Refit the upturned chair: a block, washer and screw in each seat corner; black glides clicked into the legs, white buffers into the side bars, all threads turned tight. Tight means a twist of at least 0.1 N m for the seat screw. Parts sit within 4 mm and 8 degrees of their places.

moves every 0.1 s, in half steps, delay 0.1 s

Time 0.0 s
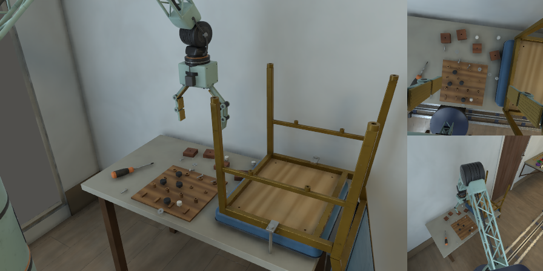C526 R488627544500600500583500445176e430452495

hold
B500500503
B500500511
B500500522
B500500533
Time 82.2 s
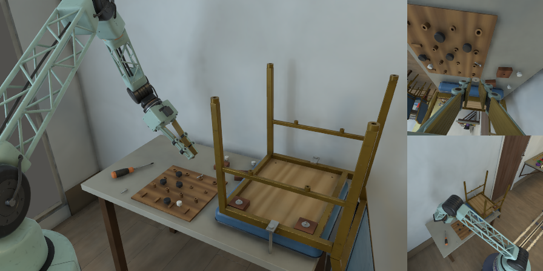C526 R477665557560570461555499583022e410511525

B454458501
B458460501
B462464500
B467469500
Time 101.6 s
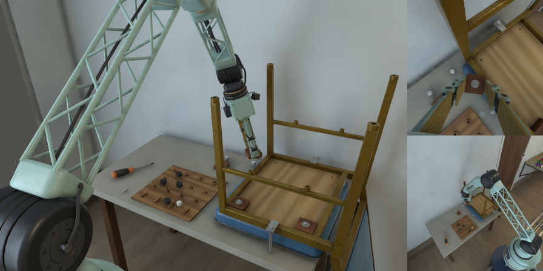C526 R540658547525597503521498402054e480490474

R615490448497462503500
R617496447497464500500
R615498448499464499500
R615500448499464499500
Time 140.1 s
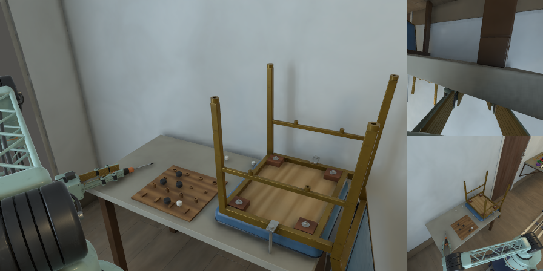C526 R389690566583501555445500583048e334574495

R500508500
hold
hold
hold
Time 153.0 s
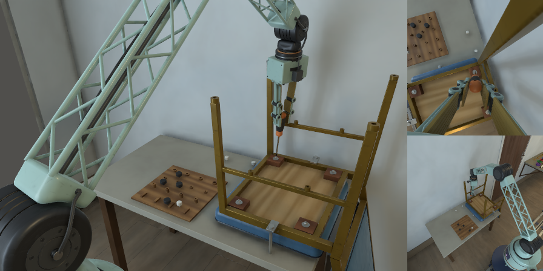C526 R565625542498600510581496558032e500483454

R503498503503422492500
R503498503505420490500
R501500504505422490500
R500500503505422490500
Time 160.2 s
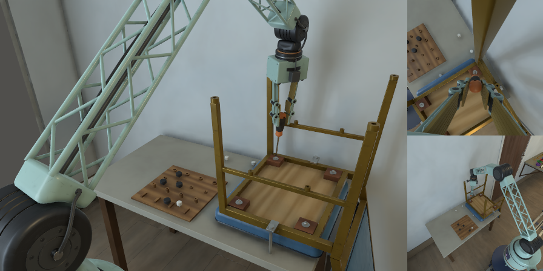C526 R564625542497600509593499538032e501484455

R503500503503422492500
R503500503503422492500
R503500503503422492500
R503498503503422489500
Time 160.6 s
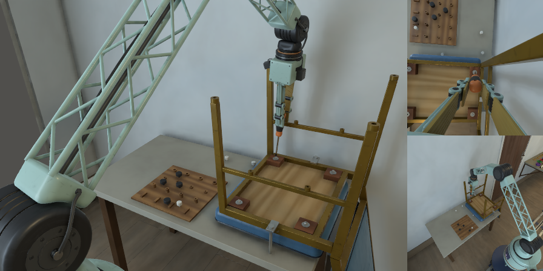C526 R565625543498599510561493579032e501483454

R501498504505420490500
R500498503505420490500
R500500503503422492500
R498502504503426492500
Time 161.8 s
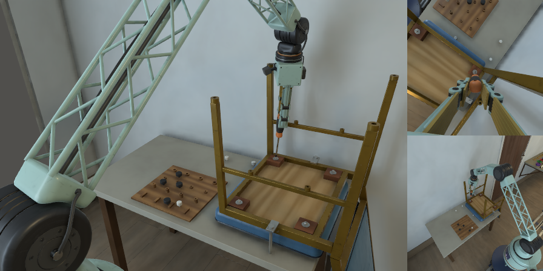C526 R565626543499599512516489598032e501483454

R497506497497578508500
R497506497497578508500
R497506497497580508500
R499506499498580510500
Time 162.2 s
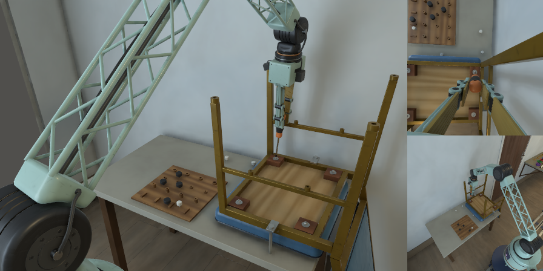C526 R565626543499599510563493578032e501484454

R497506500497580511500
R497506500498580510500
R496506498497582508500
R497506500498584510500
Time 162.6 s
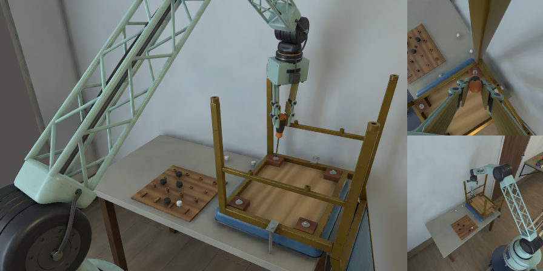C526 R564626542497600509598501521032e501484455

R496506501497584511500
R496506501498582510500
R497506503497582508500
R497506503497584508500
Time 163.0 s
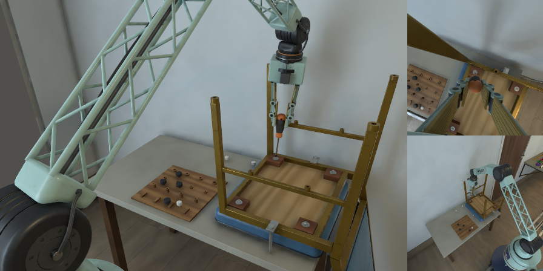C526 R563626542495599509591508460032e502485455

R497506503495584510500
R497506503498582510500
R497506503497582508500
R498506504495584510500
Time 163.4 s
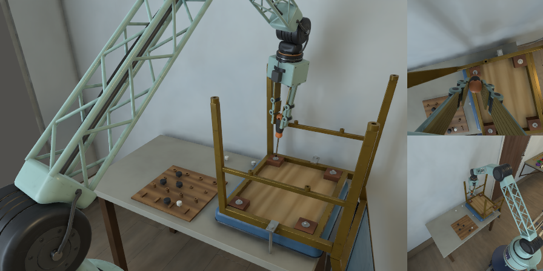C526 R563626542494599510550512414032e502485455

R498506504495584510500
R498506504498582510500
R498506504497582508500
R500506506495584510500
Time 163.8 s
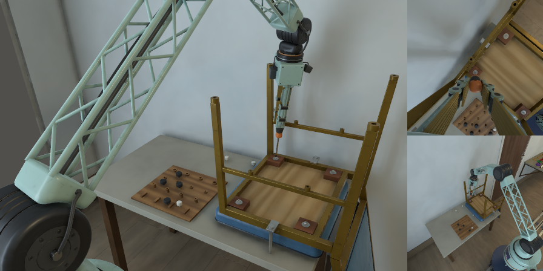C526 R562626543493599512490511401032e502485454

R503506506495584510500
R501506504497584511500
R501506504498584510500
R501506504497582508500
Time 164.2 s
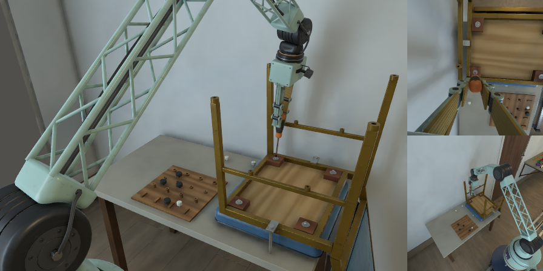C526 R563626544493599513432505426032e502485454

R504506504495580510500
R504506504498578510500
R501506501500552506500
R500506500500520503500
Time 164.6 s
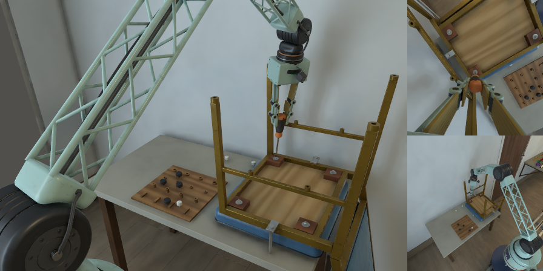C526 R563626545494599514403498475032e502485454

hold
R500506500500502500500
hold
hold
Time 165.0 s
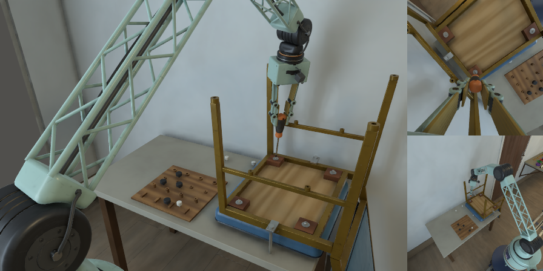C526 R563626545494599514402498479032e502484454

R500500500
R500494500500498500500
R500490500501488499500
R499492501502472496500
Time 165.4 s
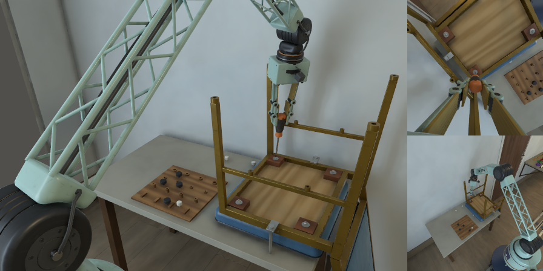C526 R563625545494599514403498477032e502484454

R497496500500458494500
R496500498500446494500
R497500497502434493500
R497500497503426492500
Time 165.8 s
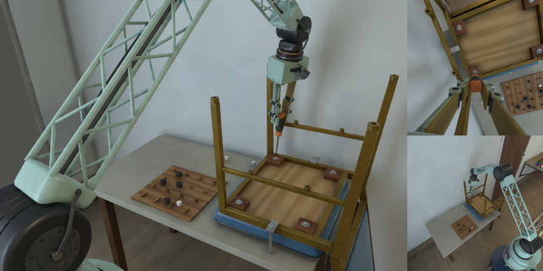C526 R563624545494599513417502444032e502484454

R497500497503422492500
R499500496503422492500
R499500496503422492500
R499500496503420492500
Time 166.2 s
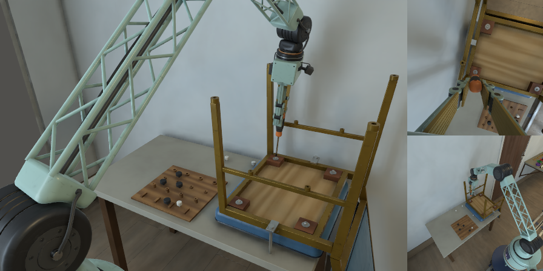C526 R563625544493599512463508407032e502484454

R499500496503420492500
R500500497502418490500
R502500496503418489500
R502500496503418489500
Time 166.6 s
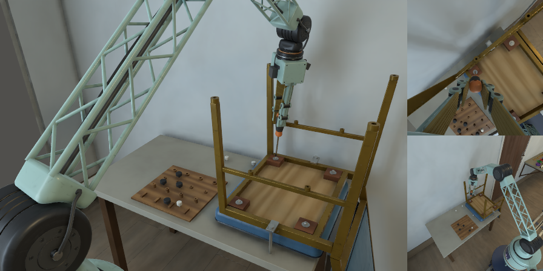C526 R562624543493599510517511402032e502485455

R504500496505418490500
R503500497503418492500
R503500497503418492500
R503500497502420490500
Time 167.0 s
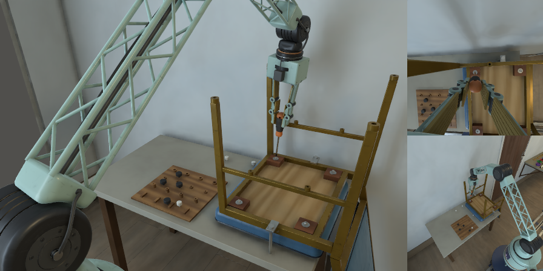C526 R563625542494599509578510438032e501484455

R504500499503422489500
R503500500505420490500
R504498499503420492500
R506500500503422492500
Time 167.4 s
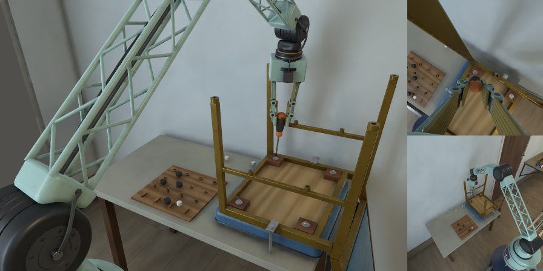C526 R564625542496600509600504494032e501484455

R504500502502422490500
R504500502503422489500
R503498503505422490500
R503500503505420490500
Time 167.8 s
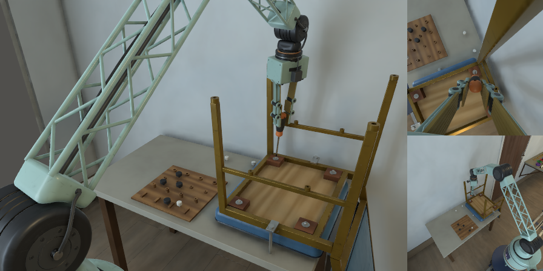C526 R565625542498600509585497552032e501484455

R503500503503420492500
R503498503503422492500
R503498503503422492500
R500498503505422490500
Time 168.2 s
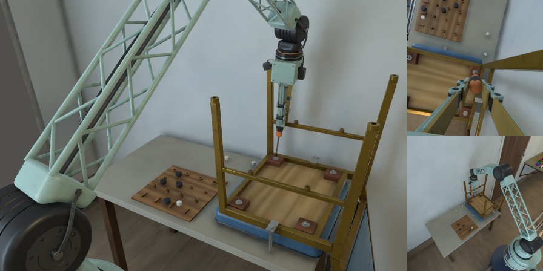C526 R565625543498599511540491591032e501483454

R501500504505422490500
R500500503505422490500
R498502504503426492500
R499508501503450494500
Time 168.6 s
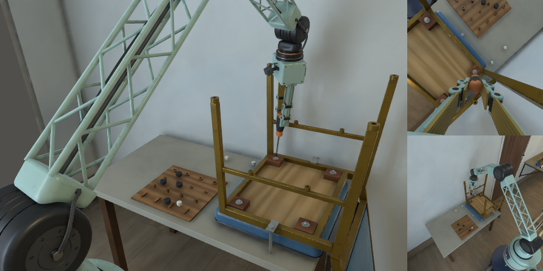C526 R565625544498599513481487597032e501483454

R499514501500482497500
R500512500500518503500
R501506499497546506500
R500506497497564508500
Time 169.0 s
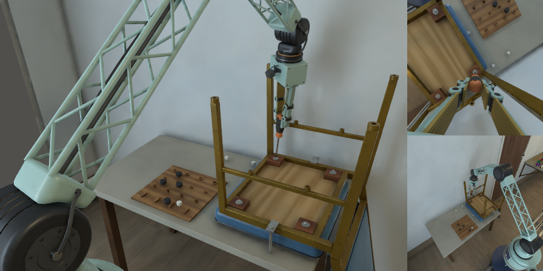C526 R565626544498599513476487596032e501483454

R499506496497574508500
R499506496497578508500
R500506497497580511500
R499506496498580510500
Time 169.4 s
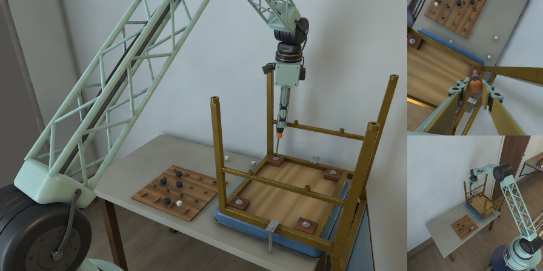C526 R565626543499599511531490594032e501484454

R497506497497580508500
R496506498497580508500
R497506500497578508500
R497506497498580510500
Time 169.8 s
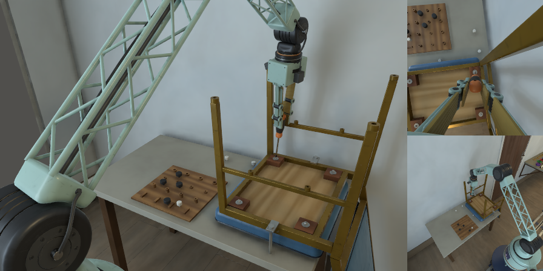C526 R565626542498600509580496560032e501484455

R499506499498582510500
R497506500498582510500
R496506501497582508500
R496506501497584508500
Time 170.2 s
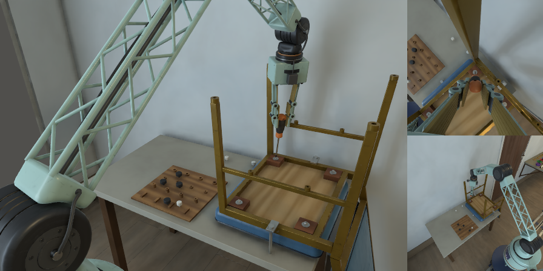C526 R564626542496600509600503504032e501484455

R496506501498584510500
R499506501498584510500
R498506504497582511500
R497506503497582508500
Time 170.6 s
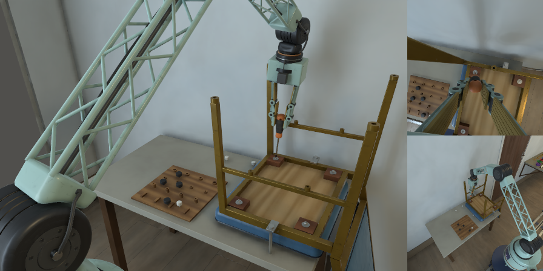C526 R563626542494599509583510445032e502485455

R497506503497584508500
R497506503497584508500
R498506504495582510500
R498506504495584510500
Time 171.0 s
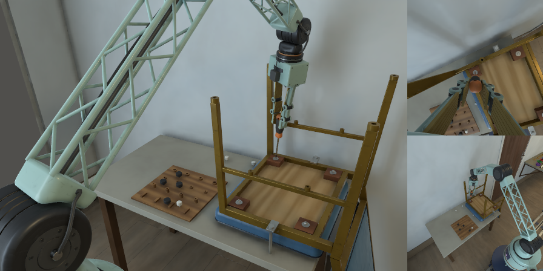C526 R562626543493599510534512407032e502485455

R498506504495584510500
R500506506495582510500
R500506506495582510500
R501506504497584508500
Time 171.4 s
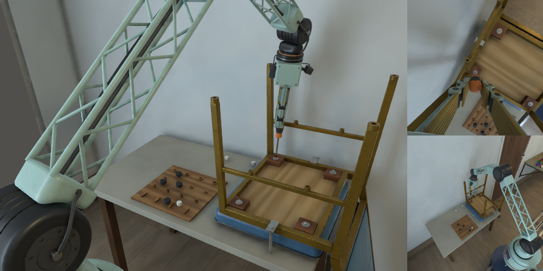C526 R562626544493599512473509404032e502485455

R500506503497584508500
R503506503497584508500
R504506504497582511500
R503506503497582511500
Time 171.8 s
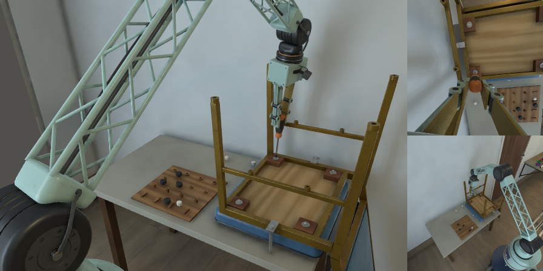C526 R563626545494599513421503439032e502484454

R503506503497576508500
R501506501497548506500
R501506501499520501500
hold
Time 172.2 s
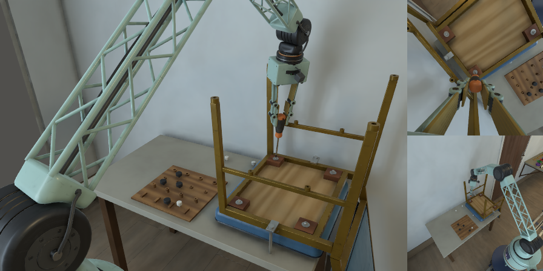C526 R563626545494599514402498478032e502484454

hold
R500500500500500500500
R500494500500498500500
R499490501501488499500
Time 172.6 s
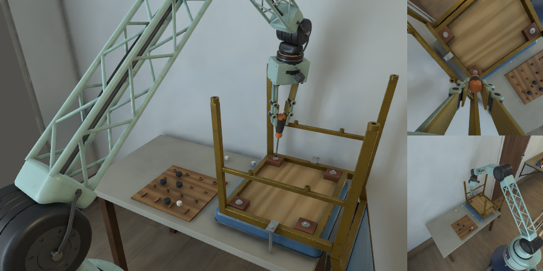C526 R563626545494599514402498478032e502484454

R499492501500472497500
R499496499500458494500
R499500499502446493500
R497500497503434492500
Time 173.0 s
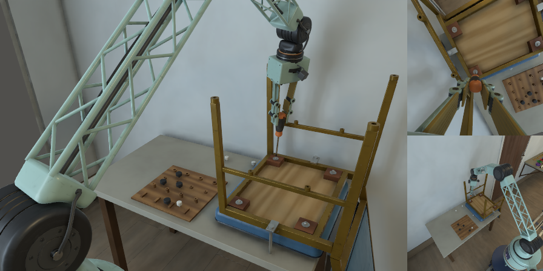C526 R563625545494599514408500460032e502484454

R497500497503426492500
R496500496503422492500
R497500497503422492500
R499500496503422492500
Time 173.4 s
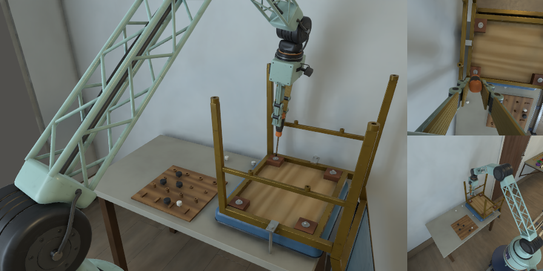C526 R562625544493599513450508414032e502484454

R499500496502422490500
R499500496502420490500
R500500497502418490500
R502500496503418492500
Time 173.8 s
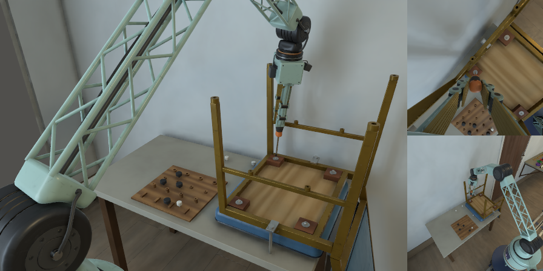C526 R562625543493599511509511401032e502484454

R502500496503418492500
R504500496505416490500
R504500496503416489500
R504500496503418489500
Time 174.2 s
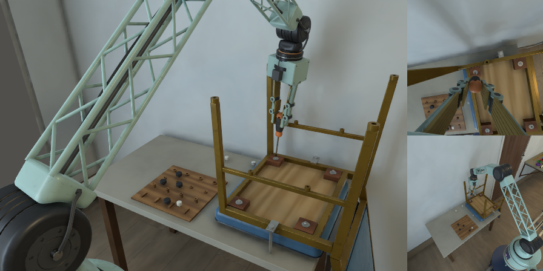C526 R563625542494599509567511427032e502484455

R501500499502422490500
R503500500502422490500
R504500499503422492500
R504500499503422492500
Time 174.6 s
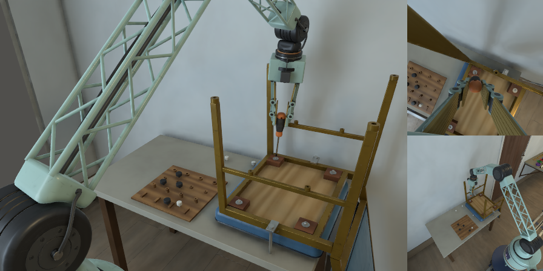C526 R564625542496600508598506479032e501484455

R504500499505420490500
R504500502505420490500
R504498502505422490500
R506498503502422490500
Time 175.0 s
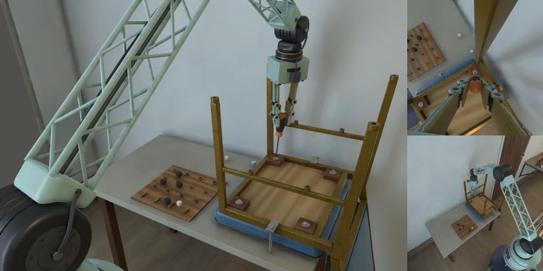C526 R565625542497600510592499539032e501484454

R503498503502422490500
R501500504503420492500
R503500503505420490500
R503500503505422490500
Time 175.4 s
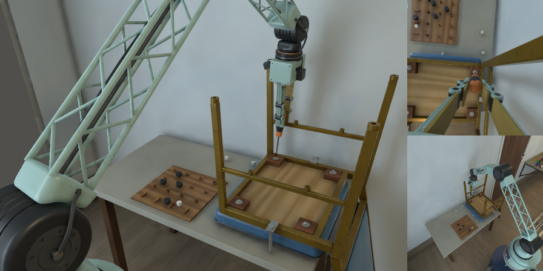C526 R565625543498599510553492584032e501484454

R501498504505422490500
R501498504503422492500
R500500503503422492500
R498504504503426492500
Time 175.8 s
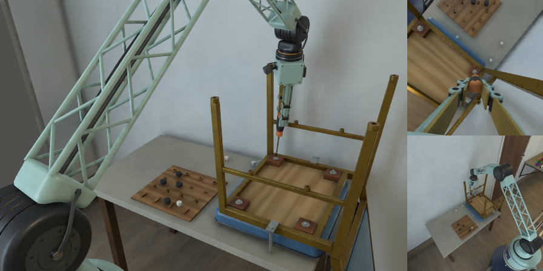C526 R565625544498599512495488599032e501483454

R497508503503452494500
R499512501
R501510499500516503500
R501506499498544504500
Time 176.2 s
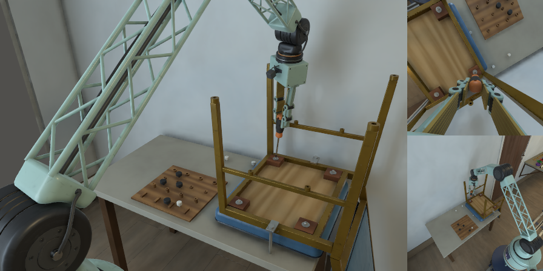C526 R565626544498599513468487594032e501484454

R500506497498564507500
R499506496497576508500
R499506496497580508500
R497506497497580508500
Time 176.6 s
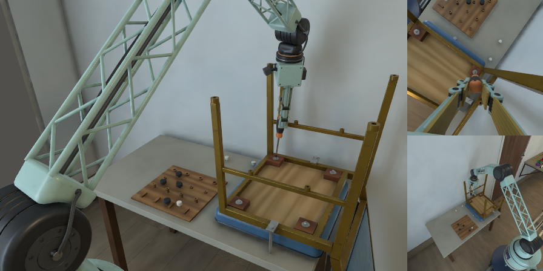C526 R565626543498599512517488598032e501484454

R497506497497578508500
R500506497497578511500
R499506496498580510500
R497506497498580510500
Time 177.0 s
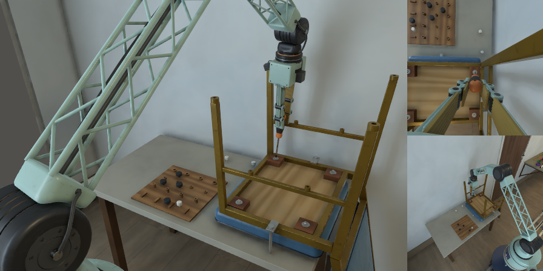C526 R565626542498599510569494572032e501484455

R496506498497580508500
R497506500495580510500
R497506500497582508500
R497506500498584510500
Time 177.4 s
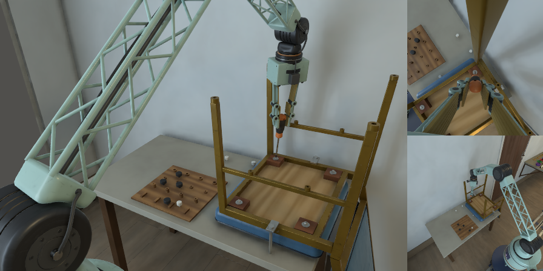C526 R564626542497600509596500527032e501484455

R496506501498584510500
R496506501497582508500
R497506503497582508500
R497506503495584510500
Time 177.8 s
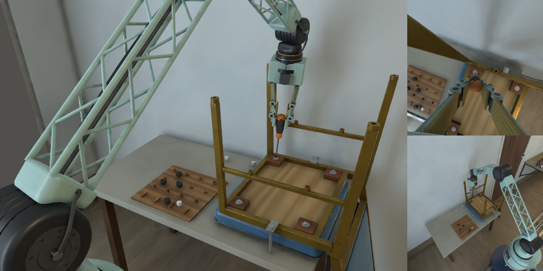C526 R563626542495600509591508459032e502485455

R497506503498584510500
R497506503497584508500
R497506503497582508500
R498506504495582510500
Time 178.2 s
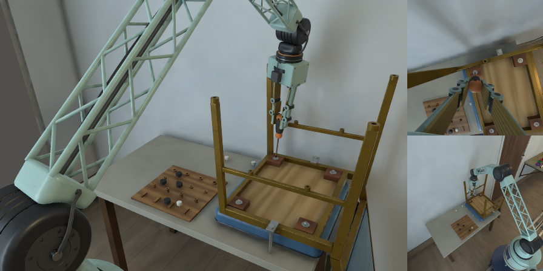C526 R563626543494599510548512413032e502485455

R498506504495584510500
R500506506495584510500
R500506506495582510500
R500506503497582508500
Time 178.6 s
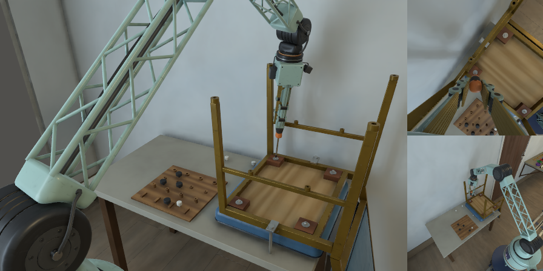C526 R562626544493599511488510401032e502485455

R500506503498584510500
R501506504498584510500
R503506506495582510500
R504506504495582510500
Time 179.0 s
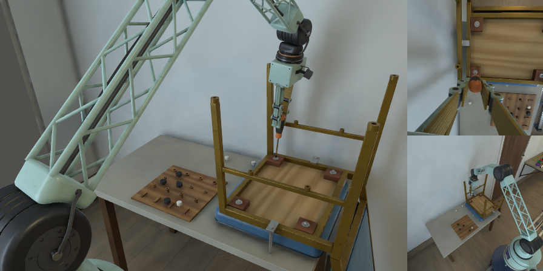C526 R563626544493599513432505427032e502484454

R503506503497582508500
R504506502498576510500
R501506501500550506500
R501506501
